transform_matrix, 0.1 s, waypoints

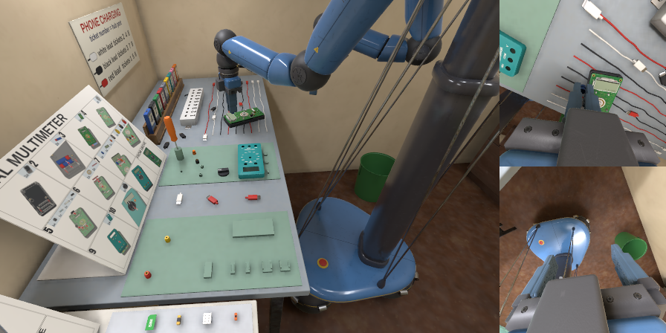R 265 -250 99, 0 -1 -100, 0 -100 1, 94. L 528 7 90, 0 0 -100, 72 -69 0, 9. Base. Camera 153 751 509, 30 -70 -65, -93 -36 -4
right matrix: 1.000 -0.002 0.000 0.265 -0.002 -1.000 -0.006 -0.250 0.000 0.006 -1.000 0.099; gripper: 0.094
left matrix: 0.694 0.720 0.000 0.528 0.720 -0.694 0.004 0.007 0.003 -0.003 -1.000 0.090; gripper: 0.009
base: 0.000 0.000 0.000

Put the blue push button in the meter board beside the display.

right matrix: 1.000 -0.009 -0.002 0.266 -0.009 -1.000 0.005 -0.250 -0.002 -0.005 -1.000 0.099
left matrix: 0.690 0.724 0.001 0.531 0.724 -0.690 0.002 -0.047 0.002 -0.001 -1.000 0.052; gripper: 0.006
